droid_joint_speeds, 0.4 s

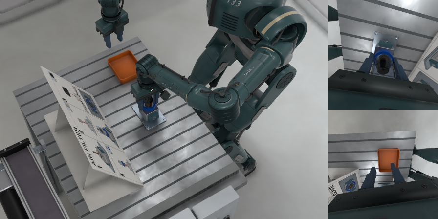R joints 106 46 -109 108 -82 79 138, 439 -191 151, 1 0 -100, -98 -20 -1, 41. L joints 87 25 -100 98 86 -79 165, 439 59 70, 0 -1 -100, 100 1 0, 51. Torso joints 359. Base. Camera 922 992 1575, -28 -48 -83, -87 50 0

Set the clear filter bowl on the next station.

[0.00, 0.00, 0.00, 0.00, 0.00, 0.00, 0.00, 0.62, 0.00, 0.00, 0.00, 0.01, 0.00, 0.00, 0.01, 0.66, 0.000, 0.000, 0.000, 0.000]
